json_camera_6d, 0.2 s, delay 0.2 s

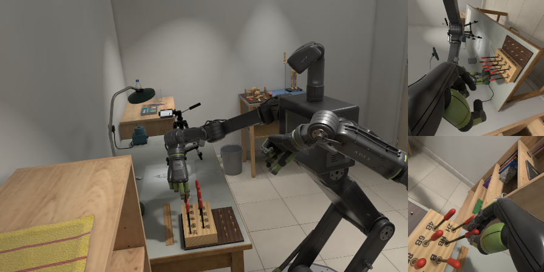R -73 225 1252, 9 93 36, 10 35 -93, 3, tips 14 37 124, 24 54 125, 6 56 125, -10 43 56, -22 42 51. L 184 99 955, -61 76 24, 4 33 -94, 10, tips 18 -29 106, 18 -64 108, 7 -44 74, -10 -40 66, -21 -39 60. Base. Camera 837, -8 -94 -34
{"right": {"position": [-0.073, 0.225, 1.252], "rotation": [0.991, -0.119, 0.063, 0.101, 0.348, -0.932], "gripper": 0.003, "thumb": [0.014, 0.037, 0.124], "index": [0.024, 0.054, 0.125], "middle": [0.006, 0.056, 0.125], "ring": [-0.010, 0.043, 0.056], "little": [-0.022, 0.042, 0.051]}, "left": {"position": [0.184, 0.099, 0.955], "rotation": [0.792, 0.567, 0.226, 0.037, 0.326, -0.945], "gripper": 0.010, "thumb": [0.018, -0.029, 0.106], "index": [0.018, -0.064, 0.108], "middle": [0.007, -0.044, 0.074], "ring": [-0.010, -0.040, 0.066], "little": [-0.021, -0.039, 0.060]}, "base": [0.000, 0.000, 0.000]}

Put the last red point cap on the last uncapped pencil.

{"right": {"position": [-0.073, 0.234, 1.255], "rotation": [0.991, -0.119, 0.063, 0.101, 0.347, -0.932], "gripper": 0.000, "thumb": [0.016, 0.050, 0.119], "index": [0.021, 0.047, 0.122], "middle": [0.006, 0.048, 0.121], "ring": [-0.010, 0.043, 0.056], "little": [-0.021, 0.041, 0.051]}, "left": {"position": [0.184, 0.100, 0.955], "rotation": [0.792, 0.567, 0.227, 0.037, 0.326, -0.945], "gripper": 0.010, "thumb": [0.018, -0.029, 0.106], "index": [0.018, -0.064, 0.107], "middle": [0.006, -0.043, 0.074], "ring": [-0.010, -0.040, 0.066], "little": [-0.021, -0.039, 0.060]}, "base": [0.000, 0.000, 0.000]}
